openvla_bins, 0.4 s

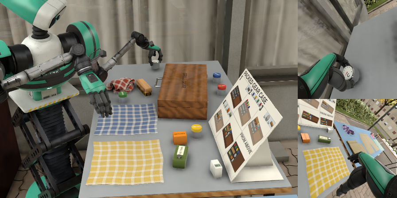R -184 30 1384, 3 89 46, 64 34 -69, 96, tips 15 -12 123, 21 106 124, 4 106 125, -13 107 122, -28 104 102. L 42 -228 2249, 9 86 50, -77 38 -52, 45, tips 15 -14 124, 23 -73 125, 6 -73 125, -10 -43 56, -22 -42 51. Base. Camera 1702, -3 -89 -46

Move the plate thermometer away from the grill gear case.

128 128 128 128 128 128 255 128 128 128 128 128 128 128 128 128 128 128 128 128 128 128 128 130 130 128 128 128 79 128 128 128 128 128 128 128 128 128 128 128 128 128 128 128 128 128 128
